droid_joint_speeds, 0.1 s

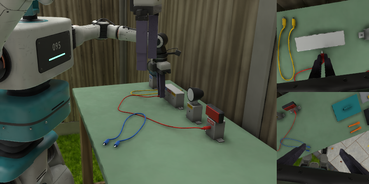R joints 134 15 -105 77 -48 98 -121, 437 -54 1181, 0 0 -100, 0 -100 0, 128. L joints 90 87 -96 100 86 -81 45, 399 511 888, 6 4 -100, 52 -85 0, 11. Torso joints 352. Base. Camera 582 -801 1350, -21 92 -32, 97 22 1

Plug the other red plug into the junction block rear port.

[-0.01, 0.00, 0.00, -0.01, 0.00, 0.00, -0.01, 0.00, -0.02, -0.10, 0.01, -0.14, 0.02, 0.01, -0.05, 1.00, 0.000, 0.000, 0.000, 0.00]
